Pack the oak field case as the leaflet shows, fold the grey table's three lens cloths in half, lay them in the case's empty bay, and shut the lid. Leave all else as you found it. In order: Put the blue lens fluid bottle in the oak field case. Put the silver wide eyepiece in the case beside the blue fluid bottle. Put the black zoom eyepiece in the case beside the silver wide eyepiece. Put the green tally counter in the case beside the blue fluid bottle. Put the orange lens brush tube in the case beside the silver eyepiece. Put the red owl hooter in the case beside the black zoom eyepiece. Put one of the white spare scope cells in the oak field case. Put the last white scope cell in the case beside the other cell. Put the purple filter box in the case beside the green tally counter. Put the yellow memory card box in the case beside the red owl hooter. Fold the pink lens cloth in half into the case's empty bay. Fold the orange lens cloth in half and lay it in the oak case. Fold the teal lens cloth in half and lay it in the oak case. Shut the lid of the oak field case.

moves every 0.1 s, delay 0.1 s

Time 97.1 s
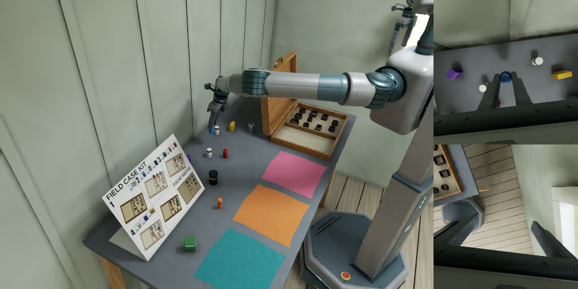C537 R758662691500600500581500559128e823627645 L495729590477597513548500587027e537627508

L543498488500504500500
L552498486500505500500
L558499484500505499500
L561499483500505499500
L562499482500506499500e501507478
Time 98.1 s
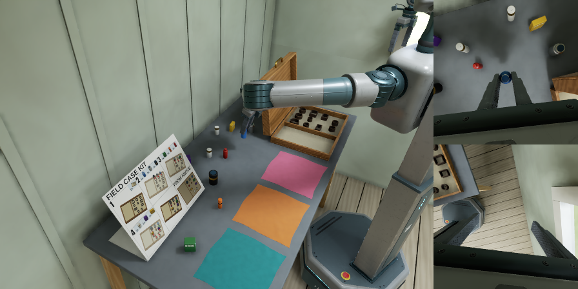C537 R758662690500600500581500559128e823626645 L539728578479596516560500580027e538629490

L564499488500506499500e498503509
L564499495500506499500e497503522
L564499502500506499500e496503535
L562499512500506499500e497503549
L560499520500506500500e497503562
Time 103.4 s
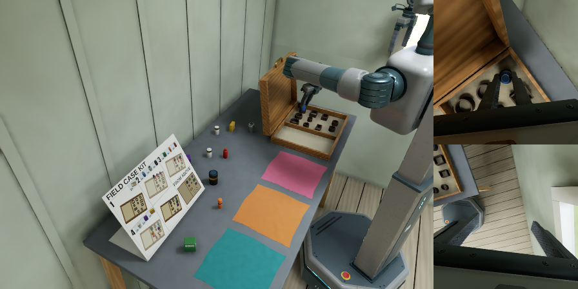C537 R758662691500600500581500559128e822627645 L635747674487596523586500552027e593651598

hold
hold
hold
L500499498500500500512
hold
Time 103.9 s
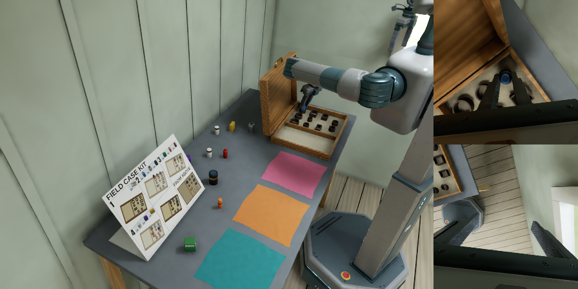C537 R758662691500600500581500559128e822627645 L635749674487597522586500552027e594652598

hold
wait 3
L500495499
L500490499
L500482499
L500474497
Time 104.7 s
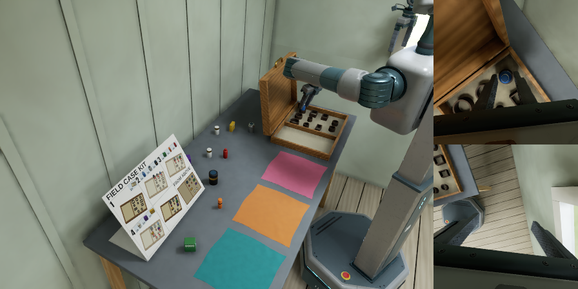C537 R758662691500600500581500559128e822627645 L635748674487597522586500552039e593651598

L499465494e492477499
L497460488e487472496
L490463474500501500500
L482472460500502500503
L475483448500502500500
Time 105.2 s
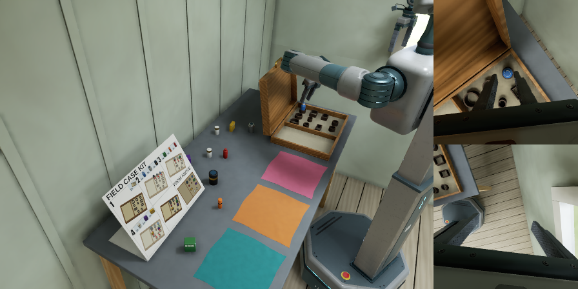C537 R758662691500600500581500559128e822627645 L635735671487596523586500552039e588642596

L472491443500503500500e456488467
L471496441e458491465
L471498440500503500500e459492462
L471499440e460493460
L471499440499503500503
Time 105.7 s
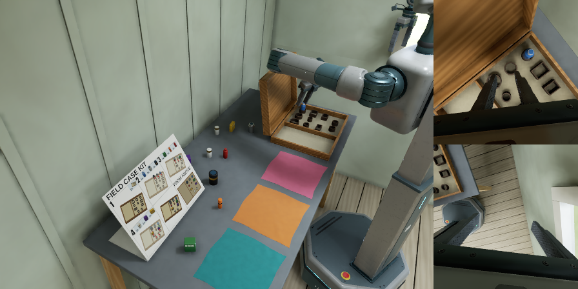C537 R758662691500600500581500559128e823626645 L623730649487596524587500548042e570637582

L471499440499503500500
L471497441499503500500
L471498440499503500500
L471498440e469496449
L471498440500502500500e471495446
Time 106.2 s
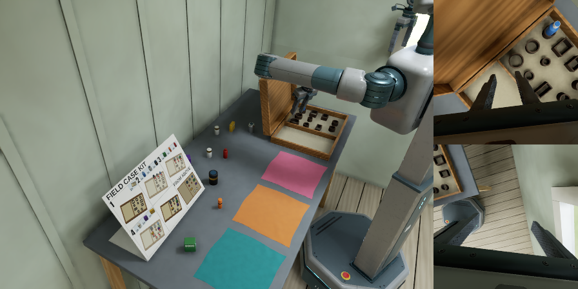C537 R758662691500600500581500559128e823627645 L613730628488596525589500545045e554635563

L472498440500503500503e473494443
L472498441500503500500e475495440
L471498441500503500500
L470498441500503500500
L469499441500504500500
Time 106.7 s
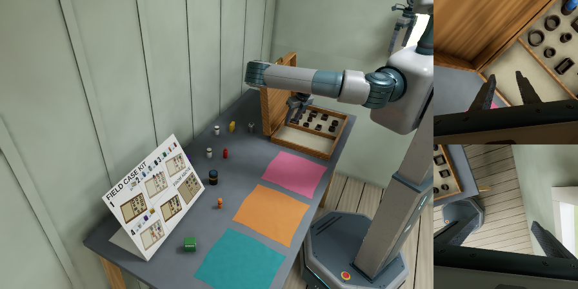C537 R758662691500600500581500559128e823627645 L599729601489596526591499541048e542633539

L466499444500506500500e489493421
L463499449500509500503e493493416
L459499458501514500500e498498411
L456500468502517500500e503502415
L456501482502520500500e506503431
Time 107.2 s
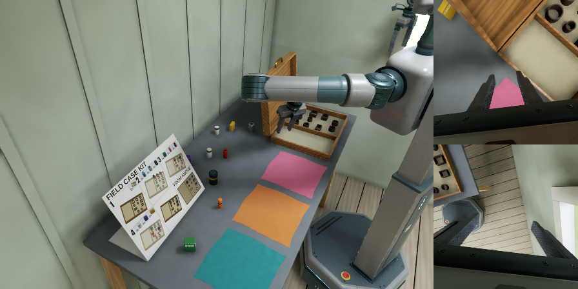C537 R758662691500600500581500559128e823627645 L585729580492596527595499531051e537631504

L459501494503521500500e507502451
L463501506503522500500e505502471
L466501512503522500500
L467501515503522500500
L468501515503522500503
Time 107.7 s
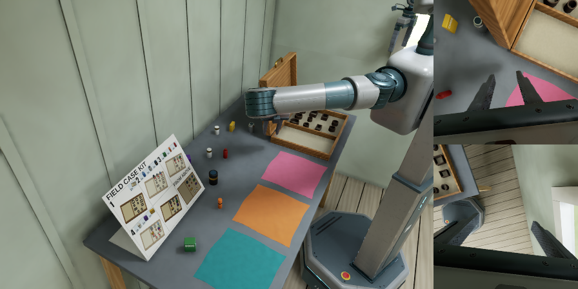C537 R758662690500600500581500559128e823627645 L568730578502595532600498502051e539632483

L468501515503522500500
L468501515503522500500
L468501515503522499500
L468501515503522499500
L468501515503522500500
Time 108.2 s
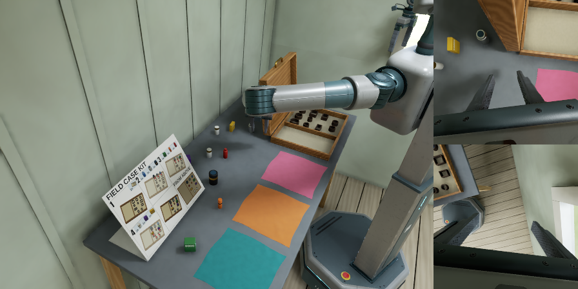C537 R758662690500600500581500559128e822627645 L555730584513594533596497471054e539631485

L468501515504522500500
L468502514503522500500e496504525
L469501515503522500503
L472502516503523500500
L477503519503523500500
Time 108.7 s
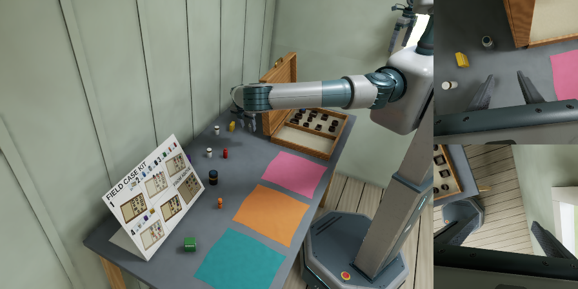C537 R758662690500600500581500559128e823627645 L542731591524592530582497442057e537633494

L484505523503522499500
L492507527503522499500
L500509532503522499500
L507510535502521499500
L514511537502520499500e507515557
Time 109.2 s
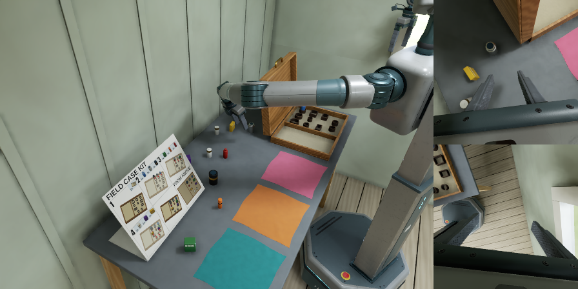C537 R758662690500600500581500559128e823627645 L535734601535590524559499419057e537639510

L518511537501518499500e510513555
L521510534501515500500e510512550
L520509530501513500500e511512544
L518507525501510500500
L515506519501508500500
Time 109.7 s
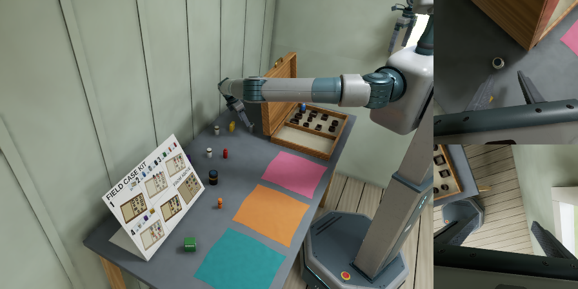C537 R758662691500600500581500559128e823627645 L542739616542589516537499407057e541644531

L511505513501506500500
L507503509501504500500
L504501505
hold
hold
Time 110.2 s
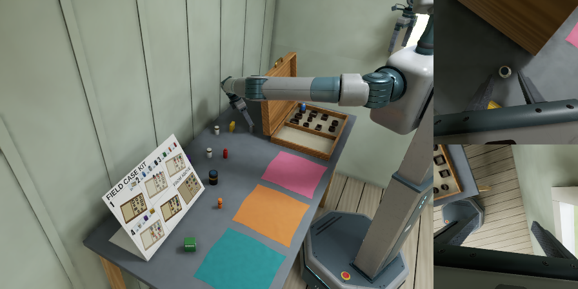C537 R758662691500600500581500559128e823627645 L547741622543589513528500404057e543647539

hold
L501501498
L501503498
L503506499
L504508500500500500497
L505511501
